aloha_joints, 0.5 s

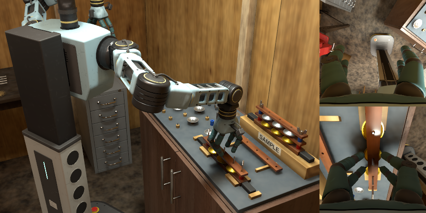R joints 89 130 -106 114 -97 75 14, 188 -569 88, 0 0 -100, -87 49 0, 33, tips 19 -24 131, 19 24 131, -19 25 131, -19 -24 131. L joints 113 54 -85 121 -66 103 -19, 362 171 332, 0 0 -100, 0 -100 0, 112, tips 19 66 131, 19 -66 131, -19 -66 131, -19 66 131. Torso joints 712. Base. Camera -776 -1010 831, 70 53 -48, 59 -81 -2
[1.967, 0.941, -1.475, 2.112, -1.147, 1.799, -0.339, 1.00, 0.019, 0.066, 0.131, 0.019, -0.066, 0.131, -0.019, -0.066, 0.131, -0.019, 0.066, 0.131, 1.558, 2.272, -1.853, 1.989, -1.687, 1.303, 0.243, 0.29, 0.019, -0.024, 0.131, 0.019, 0.024, 0.131, -0.019, 0.025, 0.131, -0.019, -0.024, 0.131, 0.712, 0.000, 0.000, 0.000]

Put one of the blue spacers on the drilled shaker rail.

[1.966, 0.941, -1.476, 2.113, -1.148, 1.797, -0.339, 1.00, 0.019, 0.066, 0.131, 0.019, -0.066, 0.131, -0.019, -0.066, 0.131, -0.019, 0.066, 0.131, 1.579, 1.998, -1.738, 2.048, -1.645, 1.430, 0.346, 0.30, 0.019, -0.024, 0.131, 0.019, 0.025, 0.131, -0.019, 0.024, 0.131, -0.019, -0.025, 0.131, 0.712, 0.000, 0.000, 0.000]
